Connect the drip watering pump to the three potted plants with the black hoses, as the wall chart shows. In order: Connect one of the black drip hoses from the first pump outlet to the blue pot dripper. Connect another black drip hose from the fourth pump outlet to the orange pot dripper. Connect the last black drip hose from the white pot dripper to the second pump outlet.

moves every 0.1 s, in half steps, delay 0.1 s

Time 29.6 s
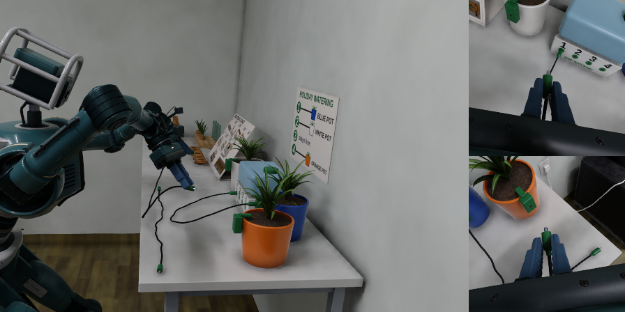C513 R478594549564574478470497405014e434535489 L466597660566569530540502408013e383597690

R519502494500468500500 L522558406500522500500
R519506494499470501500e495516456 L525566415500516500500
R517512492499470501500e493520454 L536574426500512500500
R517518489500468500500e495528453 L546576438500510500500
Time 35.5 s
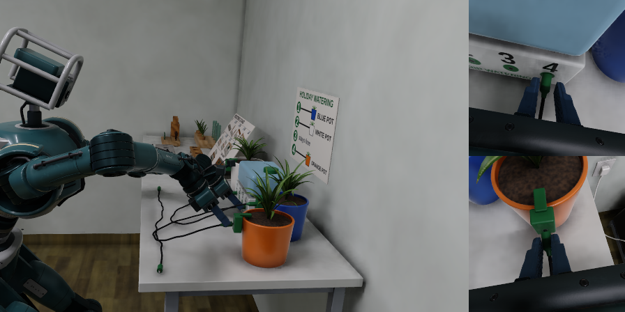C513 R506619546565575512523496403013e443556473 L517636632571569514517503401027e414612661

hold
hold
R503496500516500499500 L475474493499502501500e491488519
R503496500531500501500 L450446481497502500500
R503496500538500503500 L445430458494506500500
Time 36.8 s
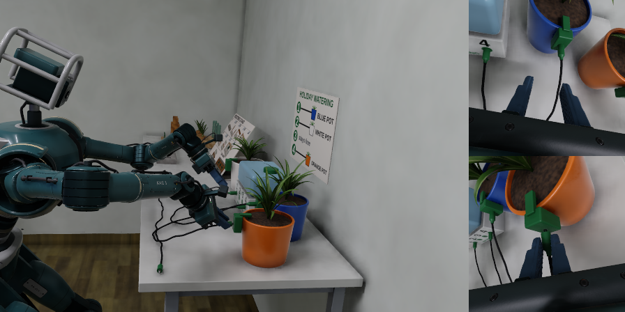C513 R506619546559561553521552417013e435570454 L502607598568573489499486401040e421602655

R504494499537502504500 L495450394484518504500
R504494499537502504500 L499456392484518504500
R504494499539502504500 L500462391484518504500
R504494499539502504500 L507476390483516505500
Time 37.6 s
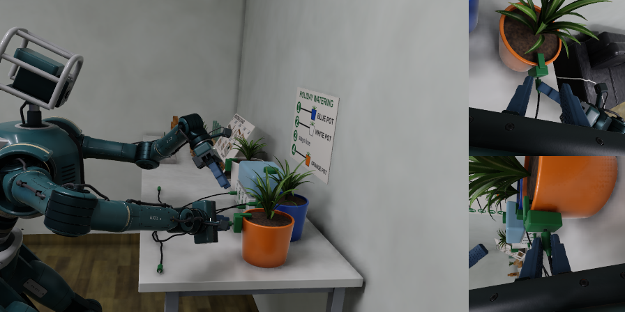C513 R506619546555529578515589456013e430579448 L504595554557571459478465409040e432594628

hold
L501502501
hold
hold
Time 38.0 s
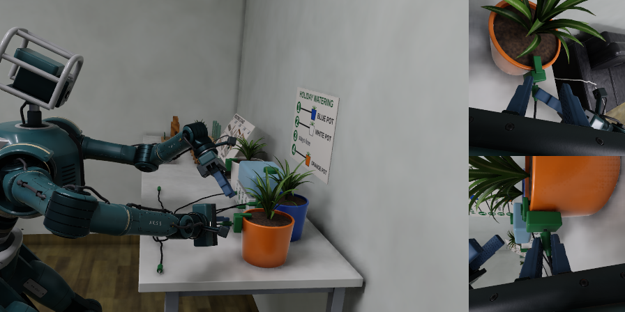C513 R506619546554525580513592463013e430580448 L507600551557571458477465409040e432595625

hold
L509506498500500500460
L519514494
L522522488
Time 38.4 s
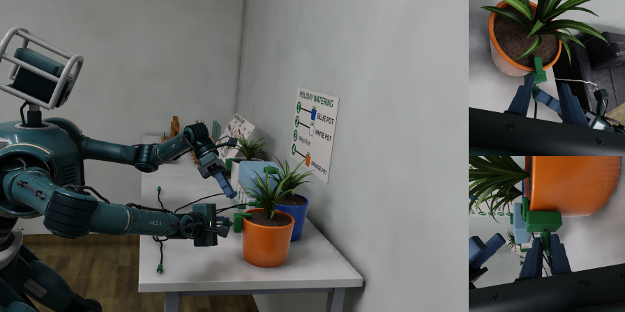C513 R506619546554525580513592463013e430580448 L508601551557571458477465409033e432595625

L522524485
L519528485
L519528488
L512524492
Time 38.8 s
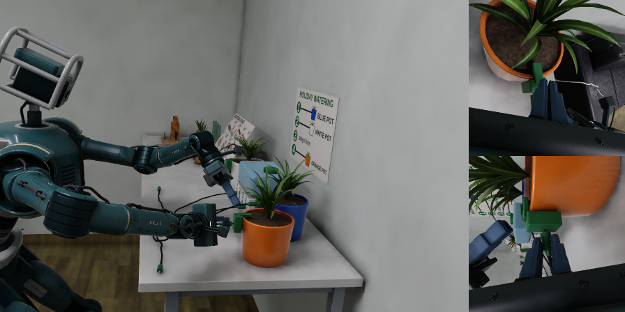C513 R506619546554525580513592463013e430580448 L513606548557571458477465409000e432596621

L506518497
L501516499
L501516499
L500510500499500501500
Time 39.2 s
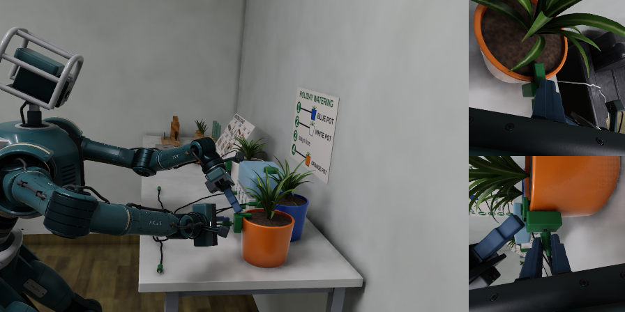C513 R506619546554525580513592463013e430580448 L514610547557571458477465409000e432597619

hold
hold
R510494499500502500500 L499508501
R514494501500504503500 L496508501
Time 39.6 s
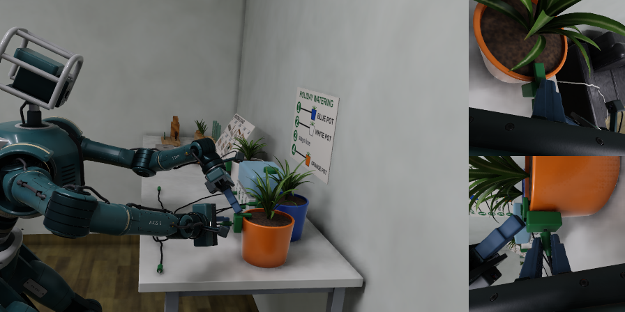C513 R506619546554525580513592463013e430580448 L514610547557570458477464410000e432598619

R520496501 L496508501
R524496500 L494508500
R524496500
hold
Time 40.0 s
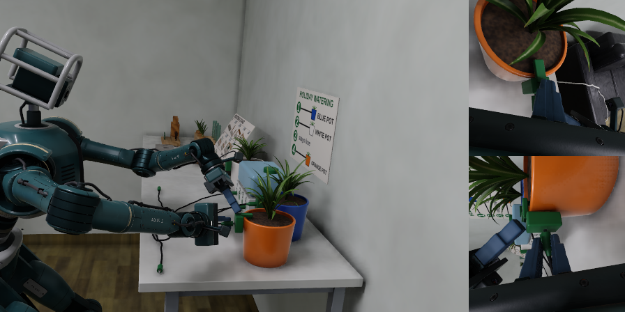C513 R507619547555526580511592463013e431579449 L513610547558570458477464410000e431598620

hold
R516496499
R518496499
hold
hold
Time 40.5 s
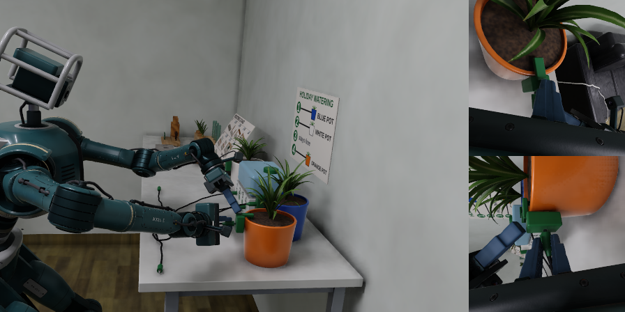C513 R507619547554526580511592463013e432578450 L513610548558570458477464409000e431598620

hold
hold
R506496500501498501500 L500492500
R504496499501494501500 L503486500
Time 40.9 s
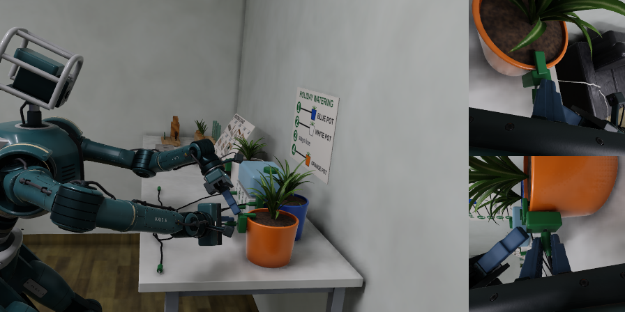C513 R509619547555526579511592462013e433578450 L513611547557571458477464409000e431599620

R504496499500492503500 L508486500
R504496499500490503500 L517492501
R504496499500490503500 L518498499
R504496499500492503500e507484513 L516502499
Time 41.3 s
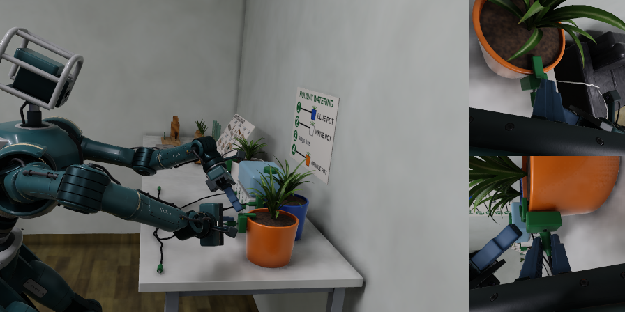C513 R509619547549527583511592463013e435569455 L515609547557571458477464409000e432596618

L510504499
L504508499
L500512500
L500512500
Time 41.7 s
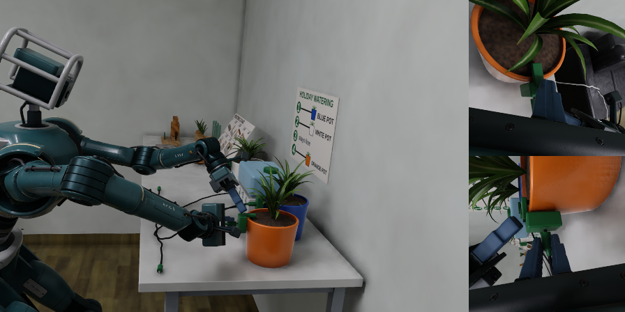C513 R509619546545528584511592463013e435566456 L517609547557571458477464409000e432595617

L501510501
hold
hold
R510496502 L499510501
R517496504
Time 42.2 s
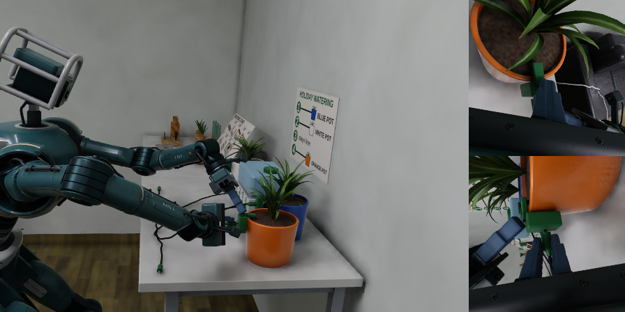C513 R509619546546528584510592463013e435566456 L517610547557570457477464410000e432596617

R522496504 L496510501
R524496502e508510506
hold
R517496501
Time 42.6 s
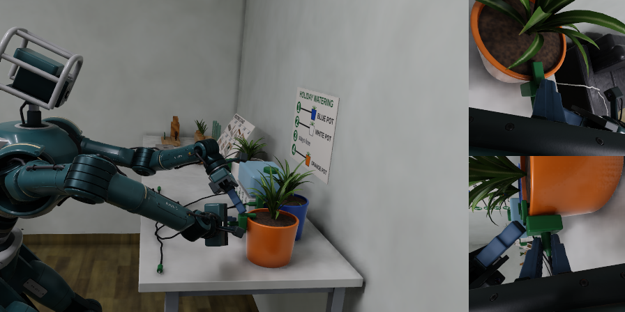C513 R510619547544528585511593464013e436566458 L517610547558570458477464410000e432597617

L497510500
hold
hold
R506496500 L497506500
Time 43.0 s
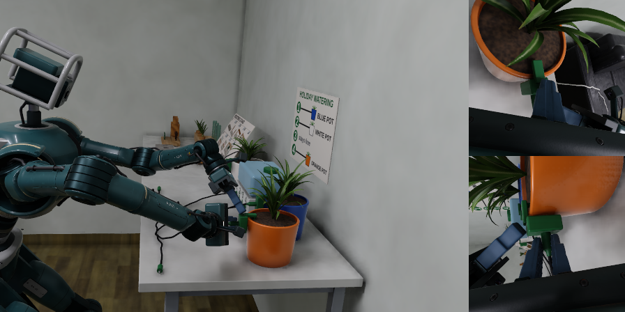C513 R511619547544529585510592463013e437566458 L517610547558570458477464409000e432597618

R500496497 L499502501
R499494499 L499500501
hold
hold
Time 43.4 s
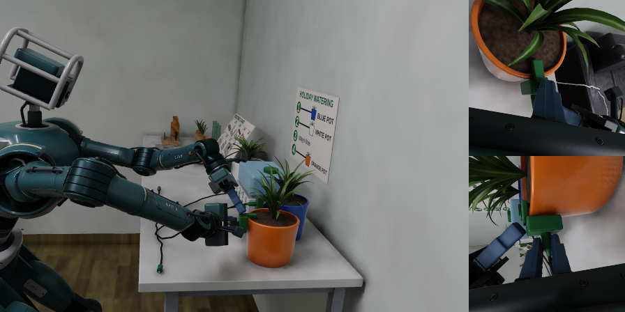C513 R511619547546528584510592463013e436567457 L517610547557570458477464409000e432596618

R499494499501500499517
hold
hold
hold
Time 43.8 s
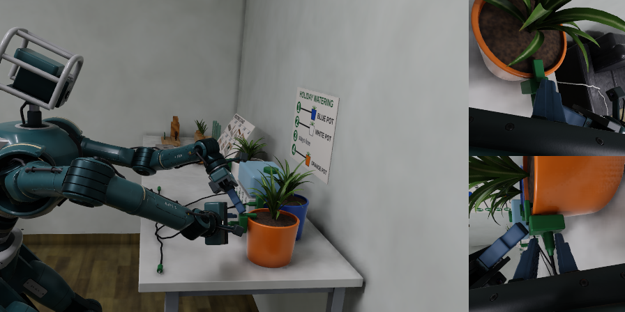C513 R511618547546528584511592464029e436567457 L516610547557571458477464409000e432596617

hold
R500502500
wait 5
R501502499
hold
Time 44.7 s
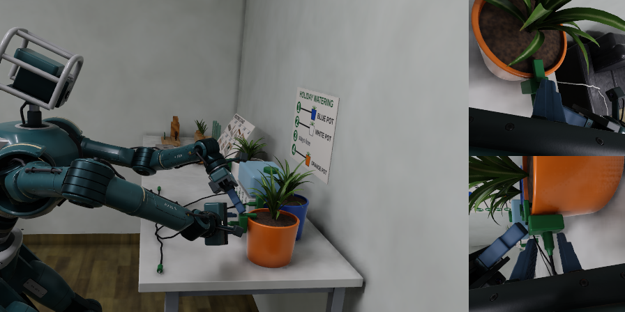C513 R511618547546528584511593464030e436567456 L516610548557571458477464409000e432596617

R500502500
hold
hold
R482490468499500499500e470504468 L485482511
R467480438496500498500e446504444 L471466524500498500500
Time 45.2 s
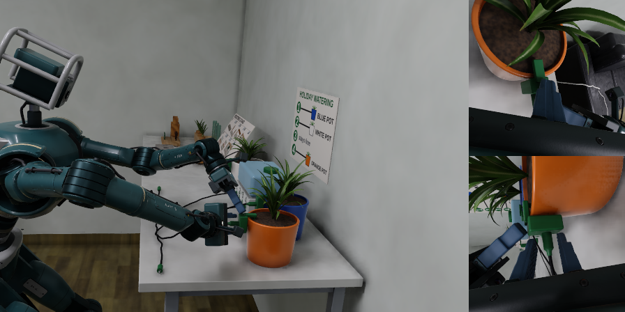C513 R510618546546528584511592463030e436568457 L516610548557571458477464409000e432596617

R467478438489500497500e445490452 L465468532503494500500e497508538
R478486458482498495500e459486470 L467482535503492500500
R483492467478498493507e466496474 L471490540503490503538
R487492471476500492500e468496477 L470492544503488503500
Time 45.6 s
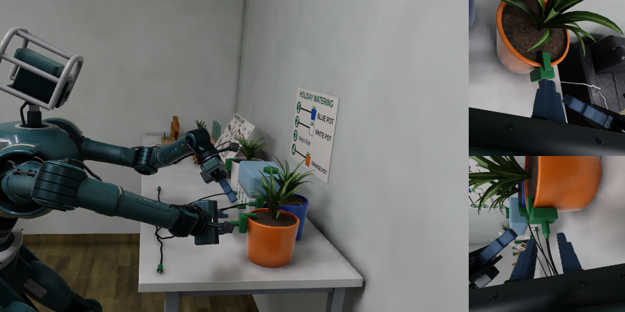C513 R504615534546534582514588455030e425567447 L509604555559571461481465408000e431598625

R490494477473500492500e479498486 L465496548504486502500
R492496483472500493500e483496491 L465502554506484503500
R494496484471500492500e487490495 L464502558506480503500
R495498486469500490500e490486498 L461506561506478503500
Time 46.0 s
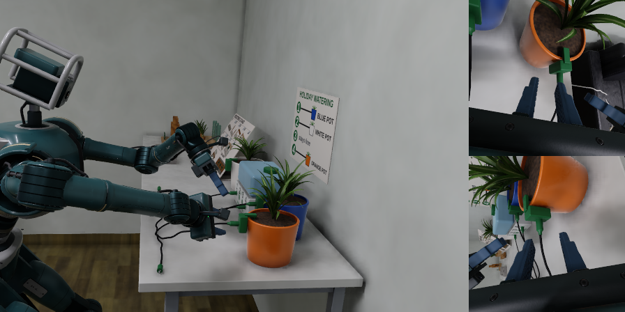C513 R502614530549547574519577439037e420566443 L502603565561573470492467406030e430599634

R496500487466500490500e494482503 L458508566507476505500
R499500487464500490500e498478507 L456510570507476505500
R498498489462500491500e501474510 L456512573507474505500
R498498489464502490500e502474511 L456514573507472505500
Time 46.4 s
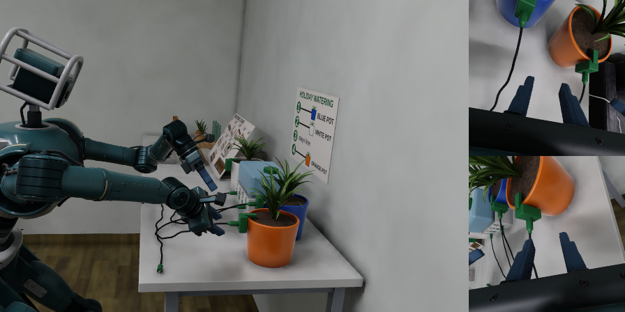C513 R501613527552560561524558422037e419563444 L493605580564575484510471405038e427602644

R493500490464506490500e505482512 L456516573507472505500
R492500491462508491500e509490510 L457514572507472505500e480490549
R486502494464512493500e515492513 L457514572507472505500e476468557
R482502495465516494500e518492516 L455514572508472506500e473458560
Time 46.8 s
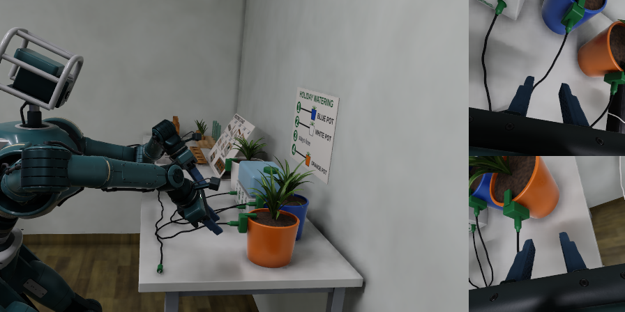C513 R500613525559570540523533408037e420559446 L484608595564577500530475408038e422603654

R477502499469522496500e525494521 L455516572507472505500e469458558
R473504500473526497500e530494527 L456518573507472505500e467458555
R467506503478530496500e535494533 L455518572507472505500e462458551
R464506506482534498500e541496539 L455518572507472505500e461458546
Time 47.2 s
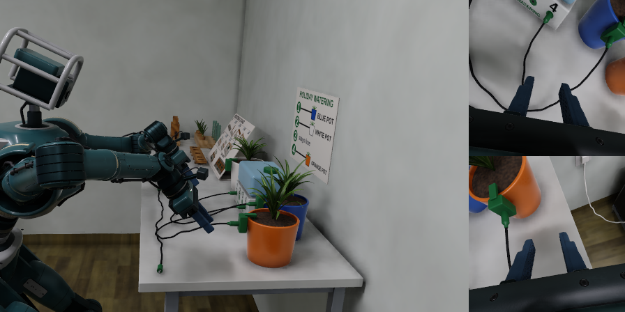C513 R494613525565575514508512401037e425558450 L474611611560578517549481415038e415594666

R463508507486536499500e545496546 L455518572507472505500e460458545
R461510508490536501500e542488554 L453520573507472505500e459460541
R458510511493538501500 L452520572507474505500e456462538
R458510511496538501500 L452520572505474506500e455462533
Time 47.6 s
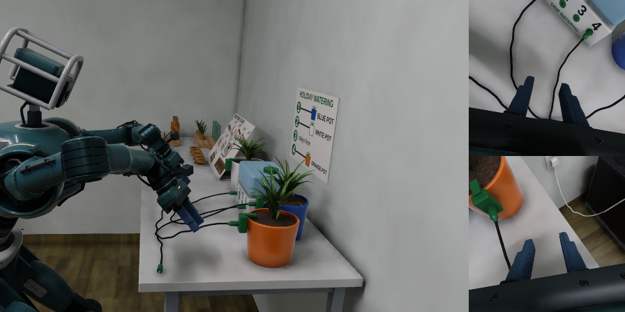C513 R486615526566574489482502402037e433556459 L464615626553578532566486426038e407585676

R458512511497538503500 L453520570505472506500e455468533
R458512511499538501500 L453520570507472505500e456480529
R457512512499540501500 L453522570507472505500e456482526
R457512512499540501500e521482567 L453522570507472505500e457492524
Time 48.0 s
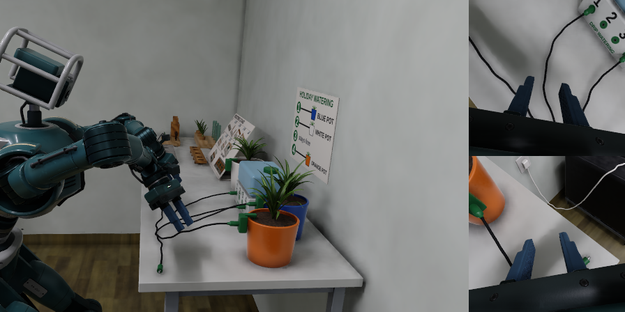C513 R477617529560574470455500411037e440551473 L454620642543578545579491440038e397579683

R458512514501538501500e516484564 L455522569506474503500e457504524
R458514514501538501500 L452524569506474503500
R457516512500538500500 L452524569507472505500
R456518511500538500500 L452526569507472505500
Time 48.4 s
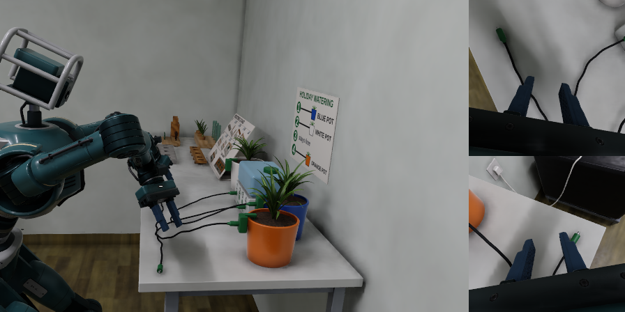C513 R468620532549574454431500427037e444549486 L444625656531577556590495456038e387579689

R456522511500538500500e509496557 L453524567507474505500
R457526510500538503500e502490558 L453524567507474505500
R467538503500532503500e507502543 L458522560506476503500
R482552492500522500500 L465518548504480502500
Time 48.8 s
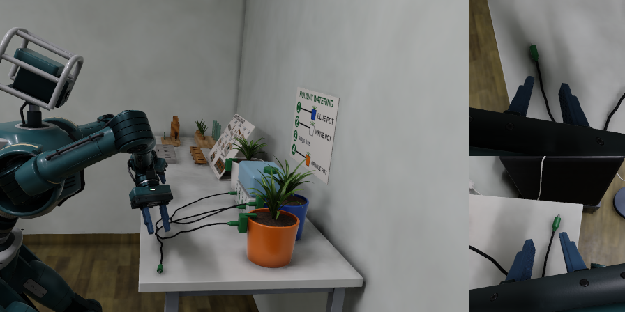C513 R459625534535574443414500449037e446548499 L434630671517575564597499475038e377583693

R493544490500512500500 L479510530504488502500
R497520494 L491506514
hold
hold
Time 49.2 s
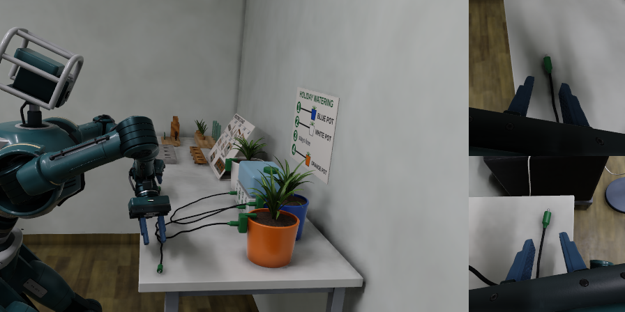C513 R457632532530574440410500455037e449552502 L430632676512574567598500482038e372584694

hold
hold
R514514477500502500500 L506514527
R526530452 L512530551
R529544443501502501500 L514542563
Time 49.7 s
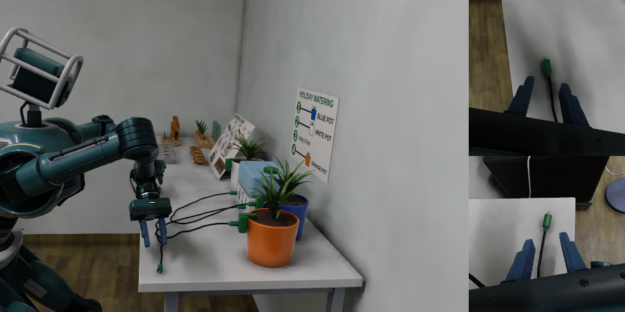C513 R459634529530574440410500456037e449552500 L431634680512574567598500482038e371584694

R526546449500502500500 L512546557
R519542464500502500500 L508542541
R511534479 L505534523
R503520492 L502520509
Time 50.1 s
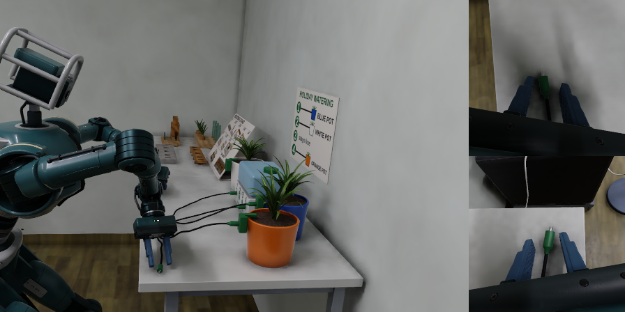C513 R464643520528574439410500457037e450558492 L433643690512574567598501482038e366587695

R501506499
hold
hold
R501502499500500500491 L500500500499500499490
R501500499500500500463 L499500499499500499462
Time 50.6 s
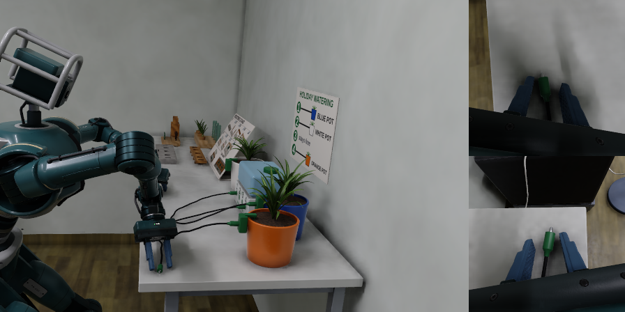C513 R464644519529574439410500457037e450559492 L433644691512573567598501482038e366587695

L501498499
hold
hold
R500494500 L500494500
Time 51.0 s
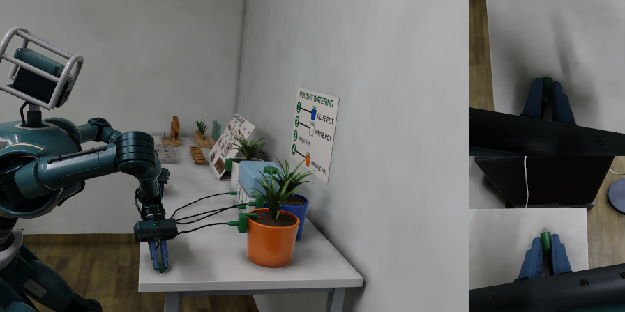C513 R464644519529574439410500457013e450559492 L433644691513574566598500481014e365587695

R500462500 L500462500
R503424500 L500426500
R506400500e466442474 L499400499500502500500e490472501
R506392500e461440476 L497390500
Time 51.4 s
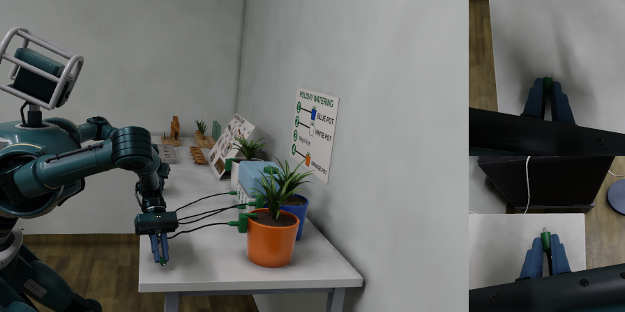C513 R465636519528574440410500457013e448554489 L433636691513574566598500482013e364586695

R506388500 L499388501
R506390500 L499392501
R507400499 L500402500
R506418500e466460493 L500418500e507470496
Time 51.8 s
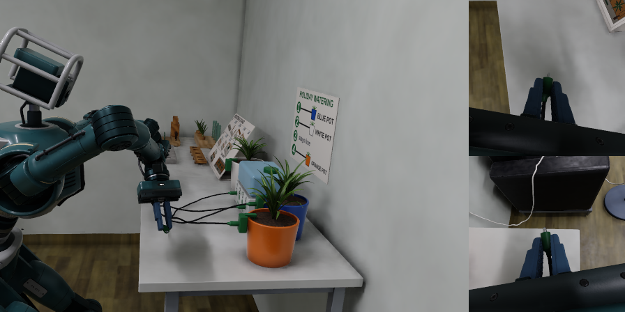C513 R466613519528575440410500457013e440543484 L433613691513574566598500481013e363580695

R503452500e474470502 L500452500
L500482500500500500500
L501500501
hold
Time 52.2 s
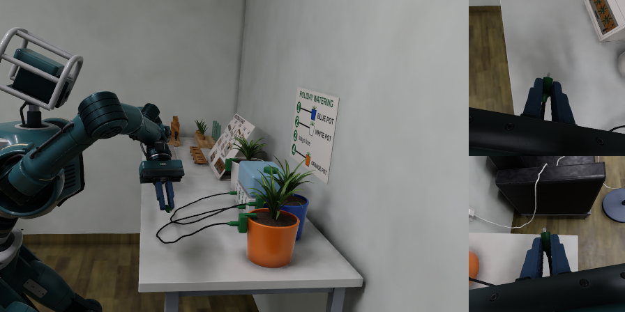C513 R466601519528575440409500457013e435537483 L433601691512574567598500481013e364576695

hold
R500500500
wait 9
B500503500
B501507500
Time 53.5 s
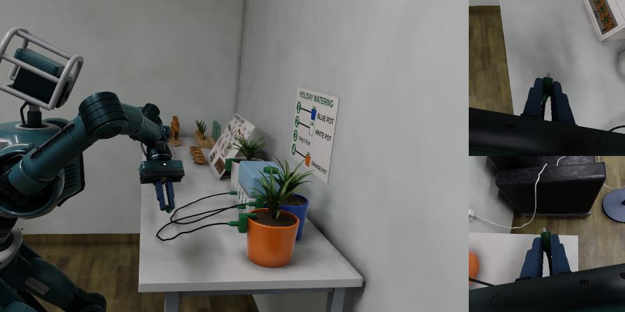C513 R467601519528574440409500458013e435537483 L433602691513574567598500481013e364576695

B502511500
B503515499
B504519499
B505523499
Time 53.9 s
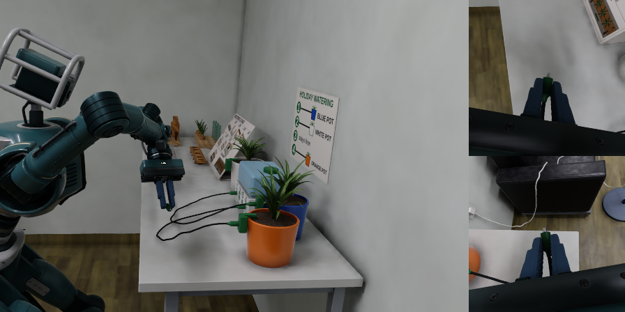C513 R466601523528575440409500458013e434537487 L433602695513574567598500481013e364576699

B505527500
B506530499
B507532499
B507534499
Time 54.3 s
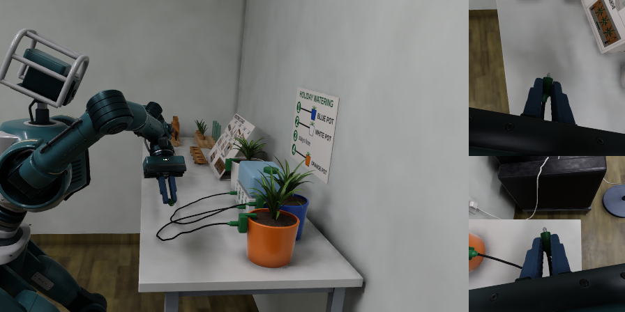C513 R466601535528575439409500458013e434537498 L433602706513574566598500481013e364576710

B507536499
B508537499
B508538499
B508539499
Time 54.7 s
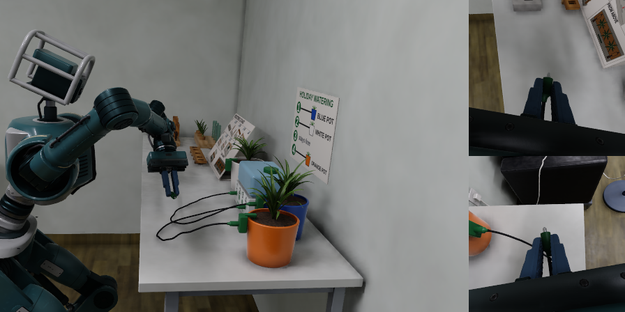C513 R466601550528574439409500458013e434537513 L433602722513574566598500481013e365576726

B508539498
B508538498
B508537499
B507535499
